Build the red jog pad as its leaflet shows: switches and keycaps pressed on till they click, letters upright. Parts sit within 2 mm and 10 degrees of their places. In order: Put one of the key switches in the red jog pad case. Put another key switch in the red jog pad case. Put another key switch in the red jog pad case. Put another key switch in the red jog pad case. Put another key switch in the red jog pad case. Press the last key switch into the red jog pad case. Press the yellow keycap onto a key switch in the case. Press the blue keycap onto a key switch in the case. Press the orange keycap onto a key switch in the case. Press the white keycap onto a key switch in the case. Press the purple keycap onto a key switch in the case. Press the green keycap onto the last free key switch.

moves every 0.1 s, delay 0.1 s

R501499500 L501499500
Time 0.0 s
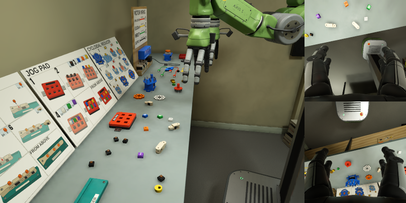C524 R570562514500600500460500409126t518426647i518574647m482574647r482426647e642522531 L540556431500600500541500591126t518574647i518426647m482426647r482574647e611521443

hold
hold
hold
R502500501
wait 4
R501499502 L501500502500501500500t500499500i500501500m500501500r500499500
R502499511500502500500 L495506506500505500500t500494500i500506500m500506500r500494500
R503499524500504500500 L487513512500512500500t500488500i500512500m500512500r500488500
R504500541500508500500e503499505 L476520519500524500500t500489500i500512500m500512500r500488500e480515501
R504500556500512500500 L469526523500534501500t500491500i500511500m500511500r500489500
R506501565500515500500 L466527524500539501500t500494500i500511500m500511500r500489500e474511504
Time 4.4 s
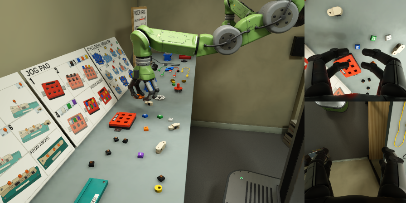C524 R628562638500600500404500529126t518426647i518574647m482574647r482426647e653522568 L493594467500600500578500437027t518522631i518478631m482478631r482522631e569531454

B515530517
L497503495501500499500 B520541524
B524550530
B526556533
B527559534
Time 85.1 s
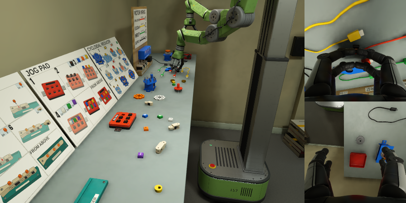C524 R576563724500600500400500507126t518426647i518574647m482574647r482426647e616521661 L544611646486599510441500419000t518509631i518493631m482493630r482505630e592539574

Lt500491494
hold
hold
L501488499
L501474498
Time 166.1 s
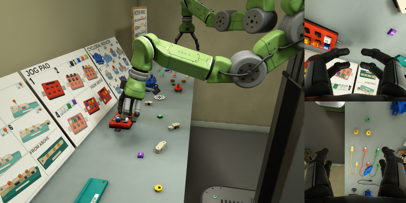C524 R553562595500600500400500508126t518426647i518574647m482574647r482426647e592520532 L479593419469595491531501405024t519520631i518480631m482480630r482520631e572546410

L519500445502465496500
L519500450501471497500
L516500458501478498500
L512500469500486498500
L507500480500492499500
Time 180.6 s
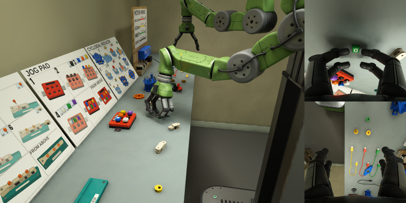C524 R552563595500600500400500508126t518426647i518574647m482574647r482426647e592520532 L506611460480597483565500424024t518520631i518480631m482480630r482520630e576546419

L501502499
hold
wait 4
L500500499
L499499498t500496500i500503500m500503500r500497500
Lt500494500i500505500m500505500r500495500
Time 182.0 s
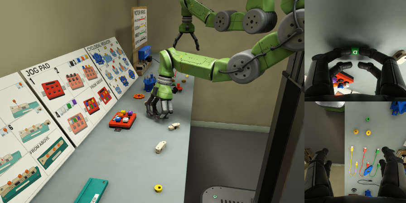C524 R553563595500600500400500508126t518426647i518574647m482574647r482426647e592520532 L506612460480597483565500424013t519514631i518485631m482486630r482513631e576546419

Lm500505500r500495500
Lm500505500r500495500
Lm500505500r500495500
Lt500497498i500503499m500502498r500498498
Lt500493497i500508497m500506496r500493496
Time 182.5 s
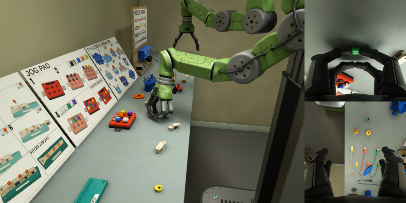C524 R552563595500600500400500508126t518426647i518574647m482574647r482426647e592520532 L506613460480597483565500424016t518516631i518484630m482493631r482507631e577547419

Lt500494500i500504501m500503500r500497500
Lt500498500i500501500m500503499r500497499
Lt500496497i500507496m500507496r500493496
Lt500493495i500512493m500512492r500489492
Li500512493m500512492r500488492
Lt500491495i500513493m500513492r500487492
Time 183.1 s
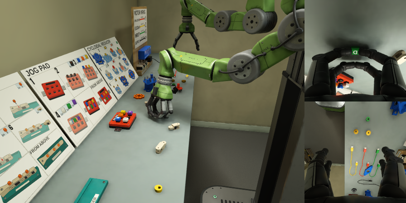C524 R553563595500600500400500508126t518426647i518574647m482574647r482426647e592520532 L506612460480597483565500424012t518514630i518485630m482494630r482506630e577547419

hold
hold
L501491499
L499480499500501500500
L491468497500509500500
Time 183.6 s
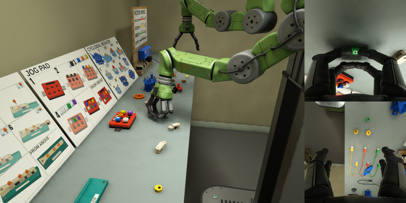C524 R552563595500600500400500508126t518426647i518574647m482574647r482426647e592520532 L506611460480597483565500424012t518513630i518485630m482494630r482506630e577546419

L480462495499519500500
L467469492499528500500
L458481490500534500500
L455493488500536500500
L455498489500535500500
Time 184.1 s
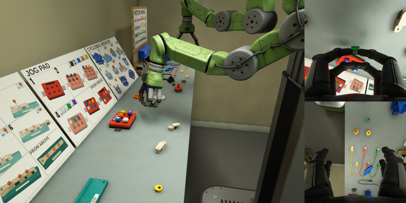C524 R553562595500600500400500508126t518426647i518574647m482574647r482426647e592520532 L494597457476597491533500406012t518513630i518485630m482494630r482506630e572544419

L459502489500530500500
L465502490500524501500
L475502492500516501500
L484502495500510501500
L493501497
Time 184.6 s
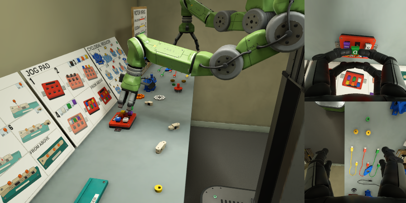C524 R552563595500600500400500508126t518426647i518574647m482574647r482426647e592520532 L474597453475597503486500401012t518513630i518485630m482494630r482506630e560543420

L498500498
hold
hold
hold
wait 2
L501502499
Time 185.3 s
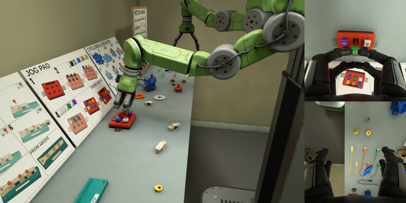C524 R552563595500600500400500508126t518426647i518574647m482574647r482426647e592520532 L472598452474597504482500402012t518513630i518485630m482494630r482506630e559543420

L501505499500501500500
L502509499
L501510498
L501510499
L501508499
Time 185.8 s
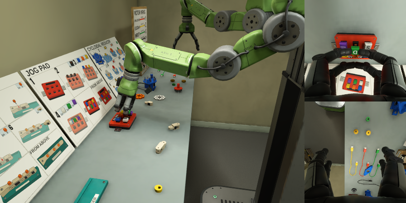C524 R553563595500600500400500508126t518426647i518574647m482574647r482426647e592520532 L472602452475597504481500402012t518513630i518485630m482494630r482506630e559544420

L501506499
hold
L501500499
hold
L501500499
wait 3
L501500499t501492496i499514492
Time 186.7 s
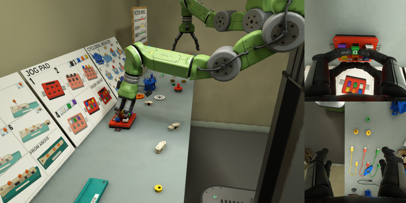C524 R552563595500600500400500508126t518426647i518574647m482574647r482426647e592520532 L472604452475597504481500402012t518513630i518485630m482494630r482506630e559544420

L501501498
hold
hold
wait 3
Lt500495498i500507497m500507497r500493497
Lt500499500i500501500m500501500r500499500
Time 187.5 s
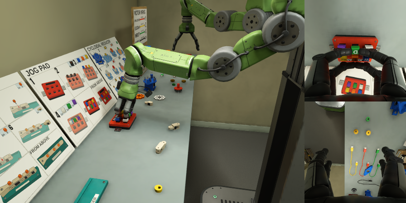C524 R552563595500600500400500508126t518426647i518574647m482574647r482426647e592520532 L472604452475597504481500402012t519514631i518486630m482494630r482506630e559544420

Lt500501500i500499500m500499500r500501500
Lt500502500i500498500m500498500r500502500
Lt500503499i500497499m500498499r500502499
Lt500504500i500497500m500497500r500503500
Lt500507501i500494500m500490500r500510500
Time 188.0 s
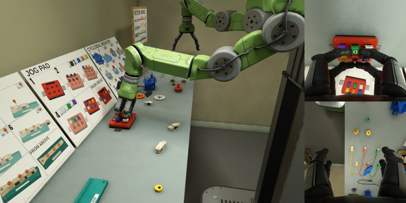C524 R553563595500600500400500508126t518426647i518574647m482574647r482426647e592520532 L472604452475597504481500402015t519515631i518484630m482492631r482508631e559544420

hold
Lt500505501i500495501
Lt499503500i500496501
L500500499i500496501
L500497499i500495501
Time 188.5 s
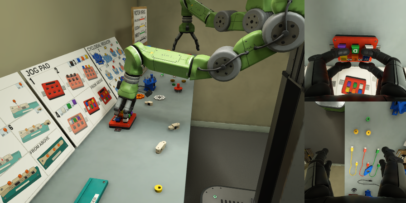C524 R553563595500600500400500508126t518426647i518574647m482574647r482426647e592520532 L472604452475597504481499402024t519520630i518480630m482483631r482517631e559544420

L501495499
L501494499
L501495499t500497500i500502500
Li500505500
Li500506500
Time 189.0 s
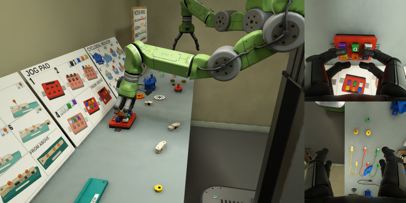C524 R552563595500600500400500508126t518426647i518574647m482574647r482426647e592520532 L472603452475597504481500402030t518521631i518476631m482482631r482517631e559544420

Lt501498500
hold
hold
Li500501500
Lt500496500i500505500m500505500r500495500
hold
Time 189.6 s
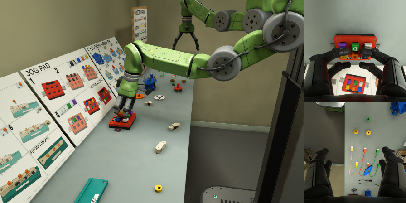C524 R552563595500600500400500508126t518426647i518574647m482574647r482426647e592520532 L472602452475597504481500402020t519518631i518482631m482482631r482517631e559544420

Lt500496500i500505500m500505500r500495500
Lt500497500i500505500m500505500r500495500
Lt500497500i500505500m500505500r500495500
Lt500497500i500505500m500505500r500495500
Lt500496500i500505500m500505500r500494500
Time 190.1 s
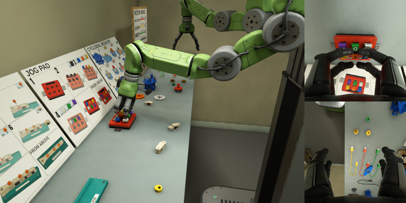C524 R552563595500600500400500508126t518426647i518574647m482574647r482426647e592520532 L472602452475597504481500402007t519512631i518489631m482490631r482510631e559544420

Lt500496500i500505500m500505500
Lt500496500i500505500
Lt500496500
L499500500t500499499i500502499m500503498r500497498
L497501500t500498498i500504497m500505497r500494497
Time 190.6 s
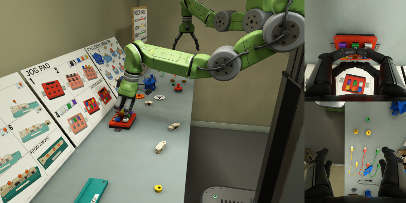C524 R552563595500600500400500508126t518426647i518574647m482574647r482426647e592520532 L472602452475597504481500402000t519507631i518494632m482493632r482507632e559544420

L497503500i500505497m500506497
L499506500
L500507500
L502508499t500497498i500505497m500507496r500493496
L502508498501500500500t500494497i500510495m500511493r500488493
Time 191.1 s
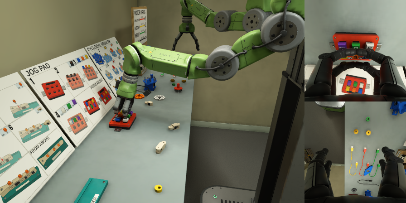C524 R553562595500600500400500508126t518426647i518574647m482574647r482426647e592520532 L471604453474597504481500402000t519507629i518495630m482494631r482506632e558544420

Lt500492496i500512493m500514491r500486491
hold
hold
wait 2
L502502498
L502498498
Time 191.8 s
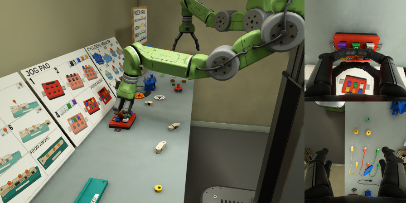C524 R553563595500600500400500508126t518426647i518574647m482574647r482426647e592520532 L471604453475597505481500402000t519507629i518496629m482494631r482505631e558544420

L502496498
L501494499
L501494499r500486491
hold
L501499499
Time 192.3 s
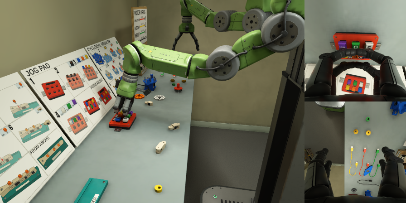C524 R552563595500600500400500508126t518426647i518574647m482574647r482426647e592520532 L471603453475597505481500402000t519507630i518496629m482494631r482505631e558544420

hold
L500498499r500487491
L501489499t500499499i500503497m500505495r500495495
Re499499500 L503478498t500512501i500487501m500489499r500511499e500500500
L512465495t500521501i500476501m500478499r500522499
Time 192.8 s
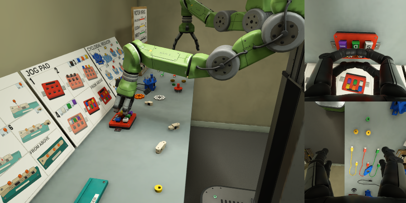C524 R552563595500600500400500508126t518426647i518574647m482574647r482426647e592520532 L471601453475597505481500402000t519507630i518496630m482494631r482505631e558543420

L523457490t500521502i500476501m500478501r500522501
L529457488t500513501i500484501
L529464487
L522475490t500501500i500498500
L514485493t499499500i500501500m500499500
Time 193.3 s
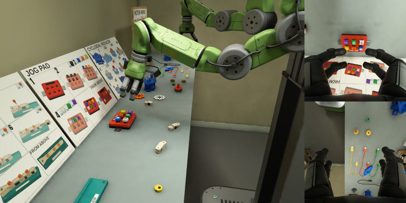C524 R553562595500600500400500508126t518426647i518574647m482574647r482426647e592520532 L481582449473596505481500402041t519529631i518472631m482472631r482527631e567542417

L506493496t499498499i500501500m500501500
L502498498m500501500
hold
hold
hold
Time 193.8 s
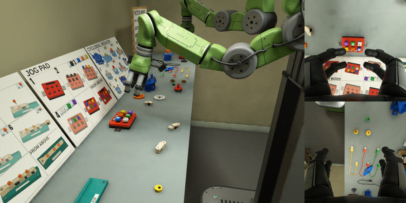C524 R552563595500600500400500508126t518426647i518574647m482574647r482426647e592520532 L485578447474597505481500402039t518528631i518472631m482472631r482528631e569541416

hold
hold
hold
hold
hold
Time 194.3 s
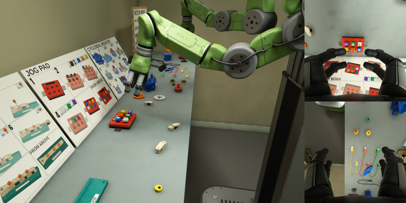C524 R553562595500600500400500508126t518426647i518574647m482574647r482426647e592520532 L485578447475597505481500402039t518528631i518472631m482473631r482528631e569541416

hold
hold
hold
hold
hold
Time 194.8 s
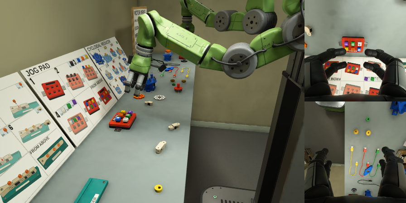C524 R552563595500600500400500508126t518426647i518574647m482574647r482426647e592520532 L485578447475597505481500402039t518528631i518472631m482473631r482528631e569541416

done
